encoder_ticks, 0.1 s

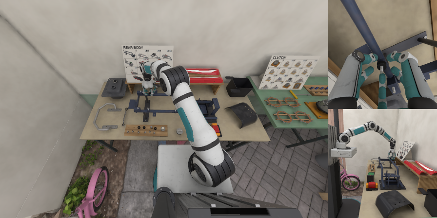R joints -27 57 64 0 59 -73, 668 314 171, -1 0 -100, -17 99 0, 46, tips 0 -31 146, 29 -9 147, 18 25 147, -18 25 146, -29 -10 147. Torso joints 713. Base. Head 0 57. Camera 13 189 906, 54 0 -84, 0 -100 0
1738,2694,2782,2050,2718,1220,46,0,-31,146,29,-9,147,18,25,147,-18,25,146,-29,-10,147,713,0,0,2048,2049,2697

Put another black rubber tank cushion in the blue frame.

1739,2686,2782,2050,2725,1220,46,0,-31,146,29,-9,147,18,25,147,-18,24,146,-29,-10,147,713,0,0,2048,2049,2697
